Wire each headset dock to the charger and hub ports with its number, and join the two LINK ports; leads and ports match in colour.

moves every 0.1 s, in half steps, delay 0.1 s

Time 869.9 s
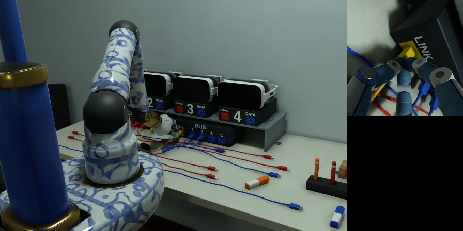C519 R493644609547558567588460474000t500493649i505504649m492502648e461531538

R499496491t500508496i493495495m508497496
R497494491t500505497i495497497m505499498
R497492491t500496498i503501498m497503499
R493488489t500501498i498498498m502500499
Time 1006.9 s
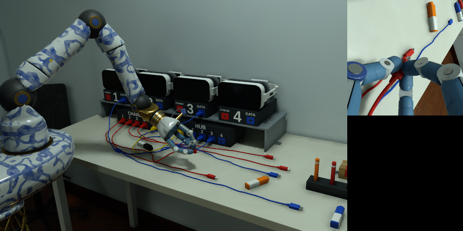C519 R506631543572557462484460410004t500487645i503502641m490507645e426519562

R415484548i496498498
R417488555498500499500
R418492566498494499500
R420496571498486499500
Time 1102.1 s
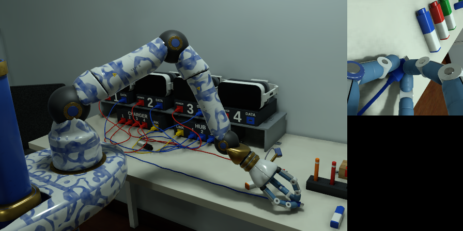C519 R581645473573557462486458410012t500484646i507504643m486509646e498538514

hold
R501494498i499499499m506494497
R503464497t500505498m506493496
R509434490t500507497i497498498m508493496
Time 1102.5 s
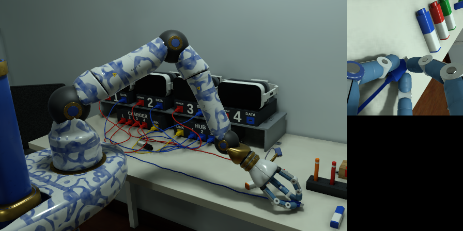C519 R581644473572557462487457411013t500484646i509505644m485508646e497536514

R527420475m507493496
R546420462
R555422461
R547426471500498500500
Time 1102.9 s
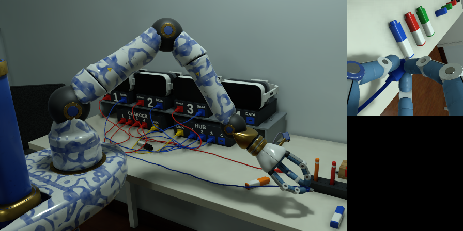C519 R588627467572557462486458410011t500484646i506504642m486509646e494527510

R511442506498488499500
R473462544499474497500
R455476561499466497500m506492496
R450482564501462498500t500508497i498499499m508490495
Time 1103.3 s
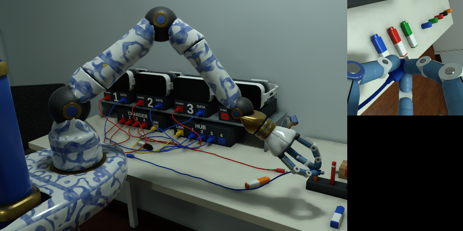C519 R588616471577557471497457410011t500484646i506504642m486509646e488516502

R450486564501462498500t500509496i496498498m510489494
R448488563501462498500t500510495i495497497m512488492
R448488563503460499500t500512494i494497496m513487491
R449488561503460499500t500513493i494497496m514486490
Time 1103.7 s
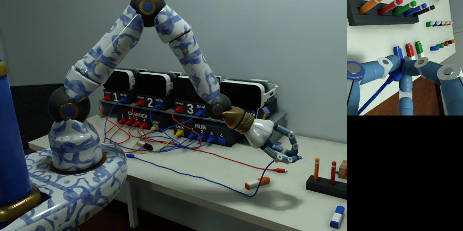C519 R577613485583556493522456413007t500485646i502501640m487509646e482507493

R450488562503460499500t500513493i495497497m515485489
R452490564503462499500i497498499m514484490
R453492567503462499500i498499499
R457494568501460498500
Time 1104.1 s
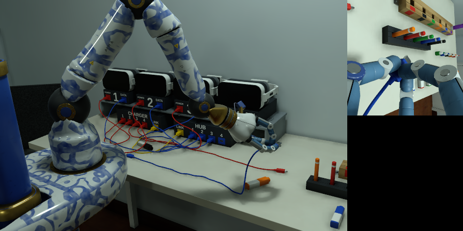C519 R566610499582555517545457422005t500485645i499500638m487510646e477503487

R464498570503460499500m514483489
R471502575502460501500
R480506575502460501500
R485510577503460499500
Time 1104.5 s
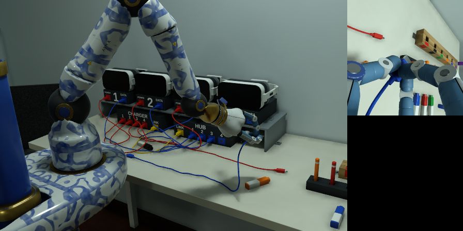C519 R559610515574554540565456438005t500485645i499500638m487510646e477503485

R490514577503462499500m513482489
R495516578502462501500
R497516579502462501500
R500516578503460499500e534532505
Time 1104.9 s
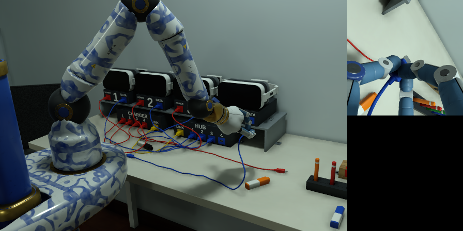C519 R557613532560553559580456458005t500485645i499500638m487509646e483508484

R502516577504462499500
R506516578504462501500
R513516576502462501500m512481489
R518516573503464499500
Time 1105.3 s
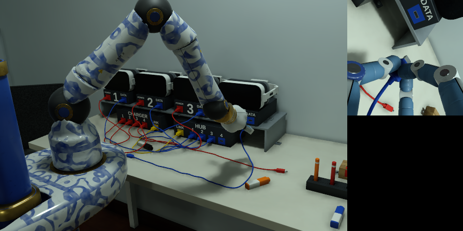C519 R557617550541552575588457482005t500485645i499500638m487509646e491516486

R524518567503478499500
R528516555500494500500
R519508533
hold
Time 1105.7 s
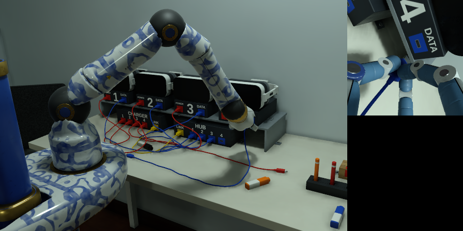C519 R562620563530552580590457494006t500485645i498499638m487509646e497524491

Rt501510495i501501501m510483491
R498500499t500508497i503503502m508485493
Rt501509496i504502502m508486493
Rt500506497i508504504m504492496
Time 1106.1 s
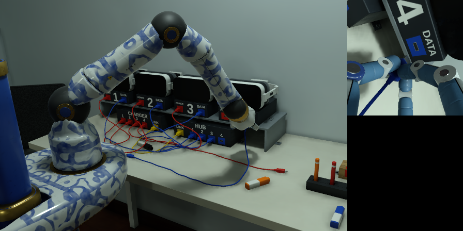C519 R562620564531552580590457493006t500484646i500501639m486508646e497524491

hold
R501498503i504502503
R503498509499498502500m506492496
R504498514497496501500
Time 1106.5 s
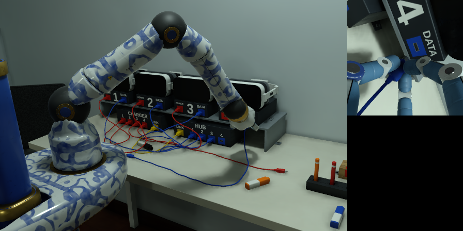C519 R562620564531552580590457493011t500484645i506504642m485508646e497524491

R504498514497496501500
R504498514499496502500
R504498514499496502500
R506498515497496501500
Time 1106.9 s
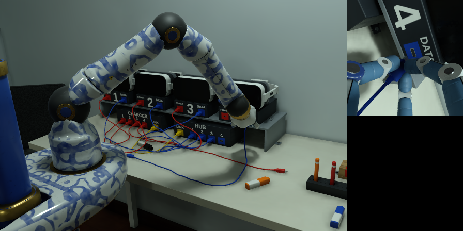C519 R563620568527553580591458497011t500484645i506504643m485508646e497526494

R506498515497498501500
R505498512497498501500
R506498506
R510498503
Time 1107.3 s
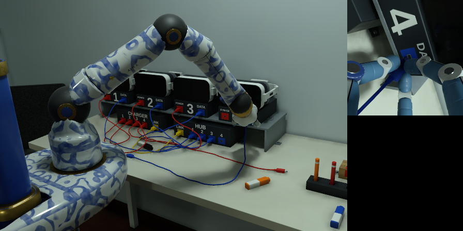C519 R564620570525555580591459500011t500484645i506504643m485508646e497526496

R510500503
R508500502
R510500503i499499499m507491496
R508500507500506500500t500508497i497498498m509490494
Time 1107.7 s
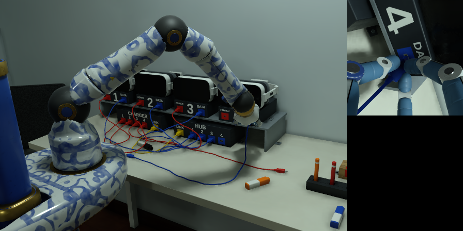C519 R566620571525555580591459500011t500484645i506504643m485508646e498528497

R501500509502518501500t500509497i495497497m511489493
R496500511502526501500t500511495i494497496m513489492
R494502511500528500500t500510496i498499499m511490494
R494502513500528500500t500512495i498499499m512489493
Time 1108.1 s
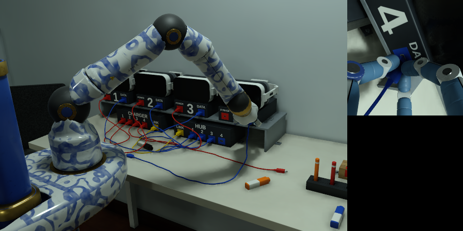C519 R567620572535554576590459487007t500484646i501501640m486507646e496525497

R494504513500530500500t500513494i498498498m514488491
R494504511498524499500t500514494i496497497m516487490
hold
Ri498499499m515485490
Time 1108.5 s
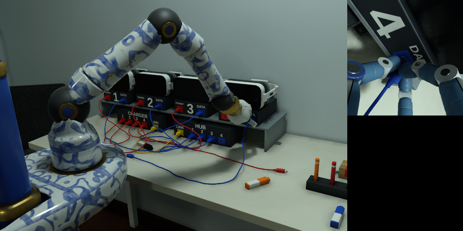C519 R565621573549555568587459471006t500485646i499499638m486509646e493522502

hold
hold
R504500508t501515492i496498497m518483487
R505500510t501517490i494497495m520481485
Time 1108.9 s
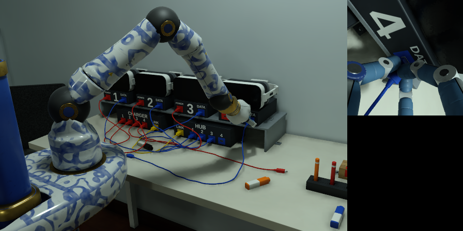C519 R565621573549555568586459471006t500485646i499499638m486509646e493522502

R505500512
R506500515m521481484
hold
R506500513503500499500
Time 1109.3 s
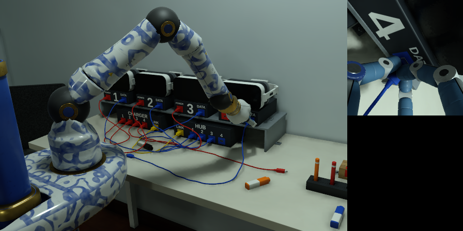C519 R566621573549555567586459471007t500486645i498499636m486508646e493522503

hold
R505502512
Rt500518491i496498498m520481485
hold
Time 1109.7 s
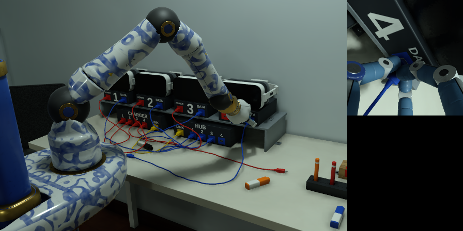C519 R566621573549555567586459470007t500485645i497498636m486508645e493522503

hold
hold
R506500513
hold
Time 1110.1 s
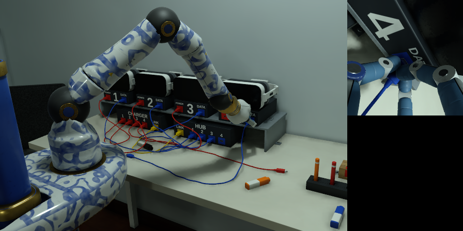C519 R566620573549555567586459470007t500485646i497498636m486508646e493522503

R506502515
hold
hold
R506502513
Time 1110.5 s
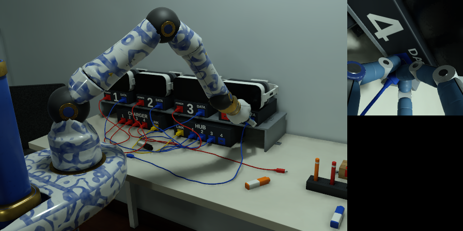C519 R566620574549555567586459470007t500485646i497498636m486508645e493522503

hold
hold
hold
R507502511
Rt500519489i497498498m520481485
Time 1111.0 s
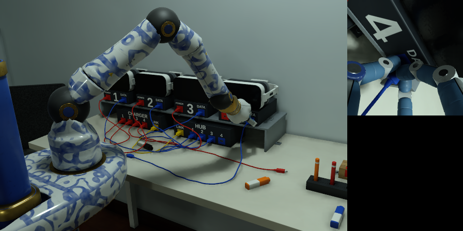C519 R566620574549555568586459470007t500485646i497498636m486508645e493522503

R508502513
hold
R507504511
hold
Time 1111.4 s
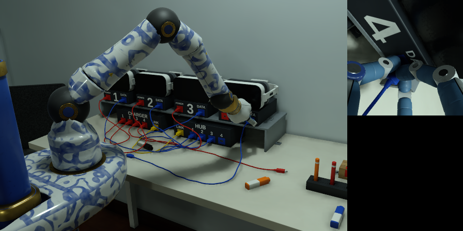C519 R566620574549555568586459470007t500485646i497498636m486507645e493522503

Ri498499499
R507504511
R508504513
hold
R510504514t500518490i495498497m524487484
R507504511
R503504505
R498504499t500511495i497498499m515491492
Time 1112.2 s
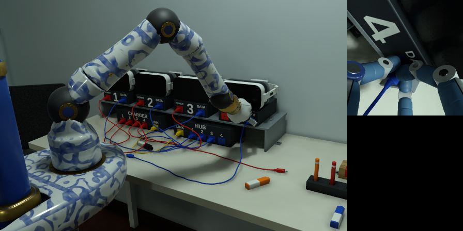C519 R566620574549555568586459470007t500485645i497498636m487509645e493522503

Rt500502499i499499499m502497499
Rt500498500i500499499m498499500
Rt500498500i501500499m498499500
Rt500498500i502500500m498499500
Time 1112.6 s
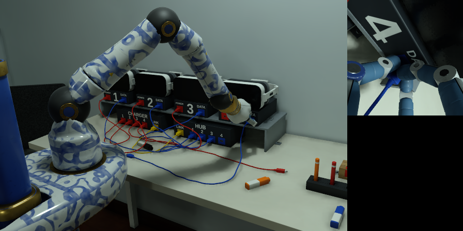C519 R566620574549554568586459470008t500484646i498499636m485510646e493522503

Rt500497500i503501501m498500500
R500502500t500496500i504501501m497500500
Rt500497500m497500499
Rt500499500
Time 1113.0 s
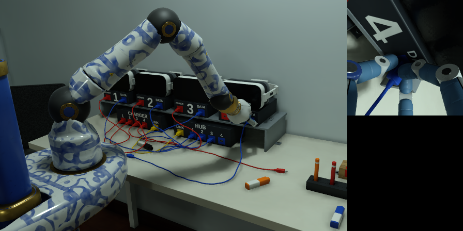C519 R566621574549554568586459470011t500480646i501500637m483510646e493522503

Ri504503502m499500500
Ri510507506
R497500497t500499501i513508508
R494498492i514509508
R491494489i513508507
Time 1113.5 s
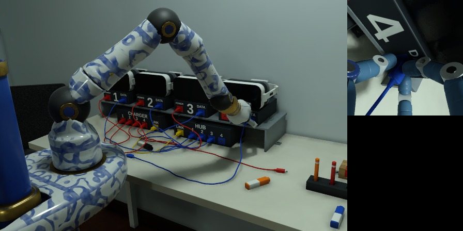C519 R566621574549554568586459470019t500479646i509504641m482510646e493522502

R484490478t500496500i515509505m497502501
R469484458i514508503
R457482440499494502500i505503501m497502501
R448482433499482502500i499500499
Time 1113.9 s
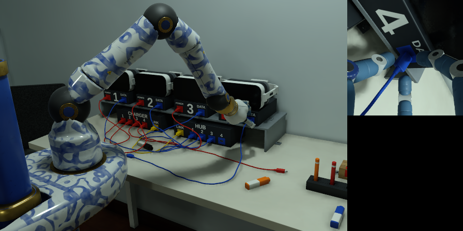C519 R561618567549554568586459471035t500475646i525514648m479512646e489516497

R443484435500470500500m499501500
R439488442500464500500
R431496459499462502500i499499500
R423508479499460502500
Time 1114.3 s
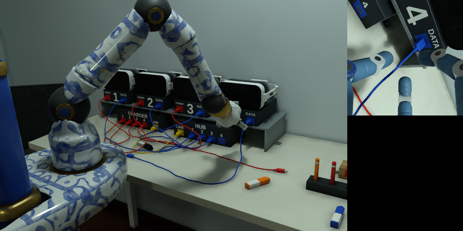C519 R548615554534555577590459490035t500475646i523513647m478512647e487511486

R419516497500460500500
R420518507500462500500
R418518513497460501500
R417518515497460501500
